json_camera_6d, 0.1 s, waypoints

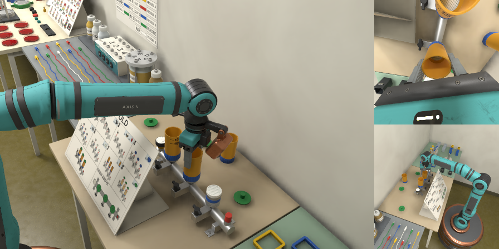R 18 104 1087, -6 79 60, 50 -50 71, 57. Base. Camera 901, 5 -79 -61
{"arm": {"position": [0.018, 0.104, 1.087], "rotation": [-0.863, -0.345, 0.370, 0.503, -0.500, 0.705], "gripper": 0.057}, "base": [0.000, 0.000, 0.000]}

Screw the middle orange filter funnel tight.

{"arm": {"position": [0.018, 0.104, 1.087], "rotation": [-0.296, -0.594, 0.749, 0.954, -0.135, 0.269], "gripper": 0.053}, "base": [0.000, 0.000, 0.001]}
